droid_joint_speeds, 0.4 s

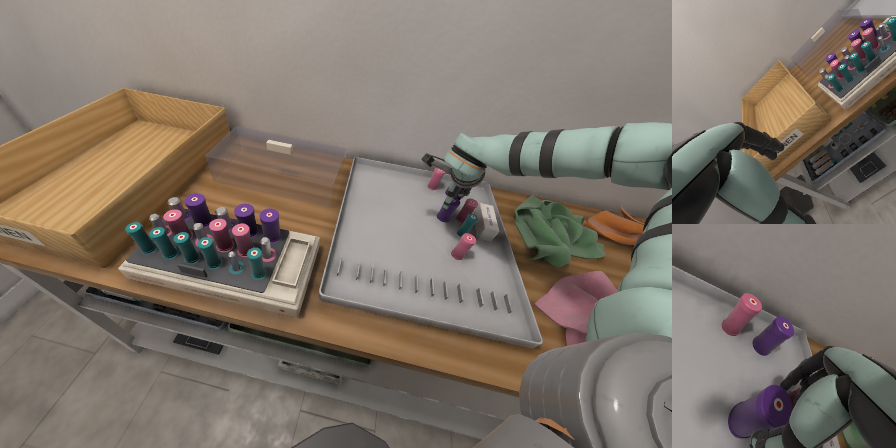R joints 105 98 -119 98 -138 78 -93, 473 -574 866, 0 0 -100, 23 -97 0, 31, tips 13 9 104, 12 70 105, 5 37 62. L joints -23 102 57 99 142 -87 11, 439 431 1094, 0 0 -100, -87 50 0, 81, tips 13 10 103, 18 -89 104, 3 -90 105. Torso joints 181. Base. Head -27 37. Camera 177 -40 1297, 57 -36 -73, -44 -89 9

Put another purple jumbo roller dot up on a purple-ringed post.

[-0.01, -0.01, 0.00, 0.00, 0.00, -0.01, 0.02, 0.71, 0.000, 0.016, 0.000, 0.000, -0.013, 0.000, 0.000, 0.000, 0.000, 0.00, 0.00, 0.00, 0.00, 0.00, 0.00, 0.00, 0.00, 0.000, 0.000, 0.000, 0.000, 0.000, 0.000, 0.000, 0.000, 0.000, 0.000, 0.000, 0.000, 0.000, 0.00, 0.00]
